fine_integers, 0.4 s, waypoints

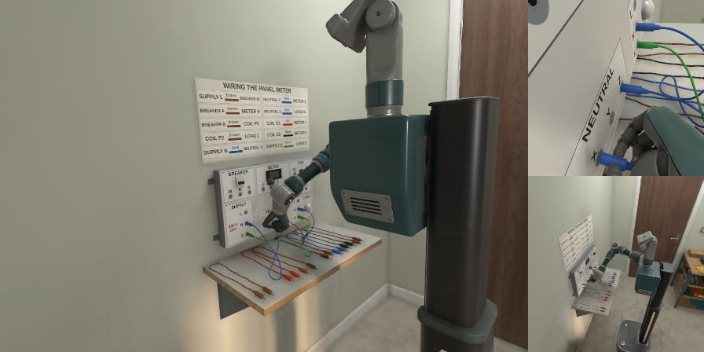R 599 -113 86, 62 33 -71, 4 -92 -39, 1, tips 18 35 106, 18 57 108, 7 46 62, -10 44 56, -22 42 51. Base. Camera -235 580 474, 76 -63 -15, -64 -76 -6
59873,-11285,8618,-25858,1290,-9181,142,1778,3467,10582,1848,5659,10786,663,4560,6227,-984,4360,5574,-2189,4181,5076,0,0,0

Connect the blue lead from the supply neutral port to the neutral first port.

61290,-11146,8884,-25835,1287,-9268,47,2156,5553,9292,2397,3545,9007,664,4528,6165,-993,4365,5569,-2222,4170,5084,-12,-3,-6
